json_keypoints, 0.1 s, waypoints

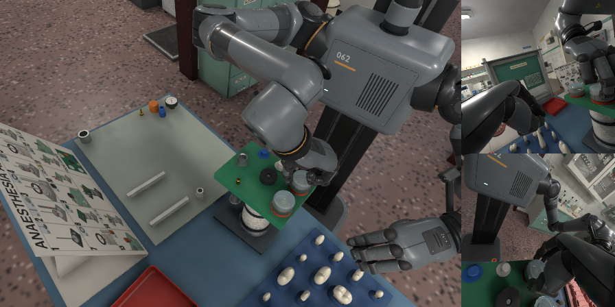R 471 30 243, 0 0 -100, -75 67 1, 36, tips 16 20 124, 26 72 125, 6 73 125, -13 40 67. L 529 177 236, 23 -53 -82, -84 32 -44, 0, tips 15 -38 123, 24 -49 124, 6 -50 124, -13 -51 121. Base. Camera 849 101 723, -53 -35 -77, -62 78 7
{"right": {"points": [472.0, 29.4, 363.1, 492.5, 11.1, 242.9, 450.4, 48.7, 243.3], "thumb": [16.3, 19.7, 123.7], "index": [25.8, 72.4, 125.0], "middle": [5.6, 72.8, 125.4], "ring": [-13.1, 40.2, 66.9]}, "left": {"points": [501.6, 240.5, 334.0, 520.5, 180.5, 231.4, 537.3, 174.2, 240.1], "thumb": [15.4, -38.3, 122.6], "index": [23.6, -48.9, 124.3], "middle": [5.6, -50.1, 124.0], "ring": [-13.0, -51.5, 121.0]}, "base": [0.0, 0.0, 0.000]}

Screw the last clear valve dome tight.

{"right": {"points": [472.4, 30.2, 362.9, 479.2, 11.0, 243.0, 464.4, 48.4, 242.9], "thumb": [17.5, 31.2, 121.4], "index": [25.4, 66.5, 123.9], "middle": [5.6, 67.2, 123.0], "ring": [-13.1, 40.2, 63.9]}, "left": {"points": [502.1, 240.6, 334.1, 521.1, 180.6, 231.4, 537.9, 174.4, 240.1], "thumb": [15.8, -41.2, 122.4], "index": [23.6, -50.8, 124.3], "middle": [5.6, -49.9, 123.3], "ring": [-13.5, -52.1, 121.1]}, "base": [0.1, 0.0, 0.000]}
